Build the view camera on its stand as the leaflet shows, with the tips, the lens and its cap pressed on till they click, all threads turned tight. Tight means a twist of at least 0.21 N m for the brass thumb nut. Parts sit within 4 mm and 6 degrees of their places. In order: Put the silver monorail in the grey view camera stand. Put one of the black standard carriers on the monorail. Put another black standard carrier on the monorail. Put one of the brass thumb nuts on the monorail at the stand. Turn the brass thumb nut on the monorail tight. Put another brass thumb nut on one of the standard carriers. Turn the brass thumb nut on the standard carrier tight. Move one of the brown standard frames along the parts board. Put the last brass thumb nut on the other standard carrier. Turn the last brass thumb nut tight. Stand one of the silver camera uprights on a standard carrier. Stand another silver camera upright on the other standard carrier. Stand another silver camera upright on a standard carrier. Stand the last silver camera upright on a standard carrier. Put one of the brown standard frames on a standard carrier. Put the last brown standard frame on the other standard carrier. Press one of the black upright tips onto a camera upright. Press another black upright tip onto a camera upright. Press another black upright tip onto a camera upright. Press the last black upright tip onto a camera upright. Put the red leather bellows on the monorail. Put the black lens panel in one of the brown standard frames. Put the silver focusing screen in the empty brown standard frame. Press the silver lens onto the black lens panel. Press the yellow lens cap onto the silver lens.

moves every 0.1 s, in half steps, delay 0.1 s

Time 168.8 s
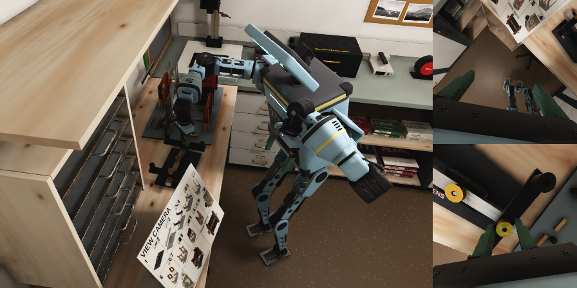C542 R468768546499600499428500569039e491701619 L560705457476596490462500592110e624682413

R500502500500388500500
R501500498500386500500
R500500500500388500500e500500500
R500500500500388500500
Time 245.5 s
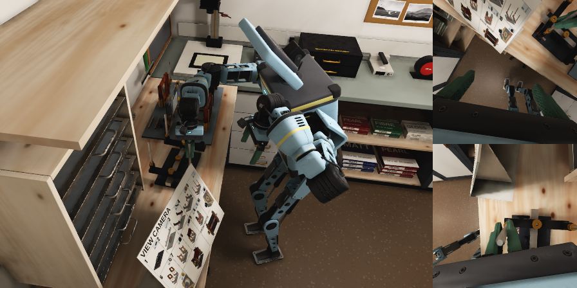C542 R479738491502593462400501498010e498696585 L535705466474596494479500598110e591682412

hold
R500506500
hold
hold
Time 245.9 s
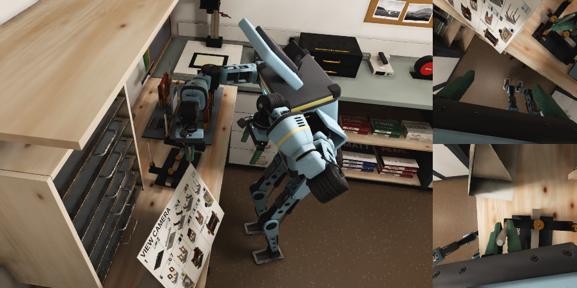C542 R479741491502593462400501498010e498698586 L535705466474596494479500598110e591682412

R500512500
R500526500
R500530500
R500522500
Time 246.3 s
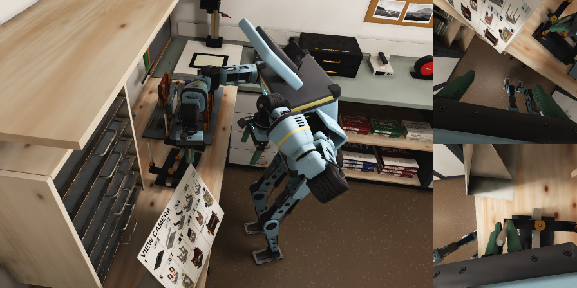C542 R479745491502593462400501498010e498699586 L535705466474596494479500598110e591682412

R500512500
hold
hold
hold
R500506500500498500519
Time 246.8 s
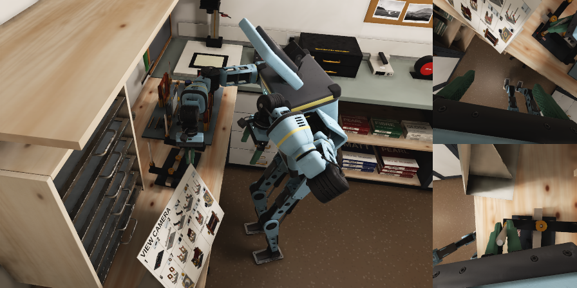C542 R479747491502592462400501498010e498701586 L535705466474596494479500598110e591682412

hold
R500502498500500500500
hold
R500488500
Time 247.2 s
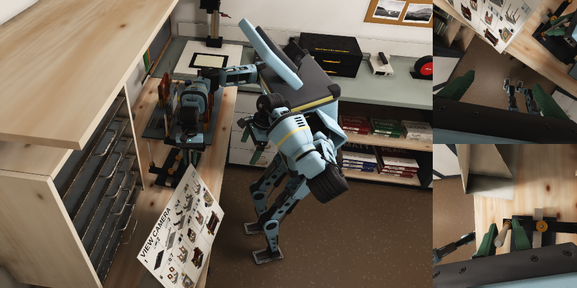C542 R479747491502592462400501497029e498701586 L535705466474596494479500598110e591682412

R500472500e502478500
R500454500
R500438500
R500422502
